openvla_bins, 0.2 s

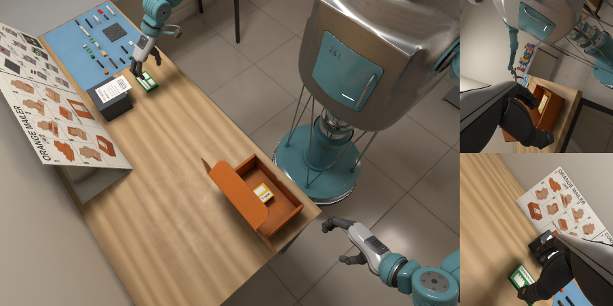R -293 -307 1060, -2 38 93, -68 67 -29, 66, tips 15 6 124, 21 87 125, 4 87 126. L 259 219 702, -36 36 86, 37 90 -23, 60, tips 15 -9 124, 21 -84 126, 4 -85 125. Base. Camera 892, -6 -44 -89

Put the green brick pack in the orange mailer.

114 115 137 130 135 143 176 128 128 128 128 128 128 128 128 128 128 128 128 128 128 128 160 128 128 128 128 128 128 128 128 128 128 128 128
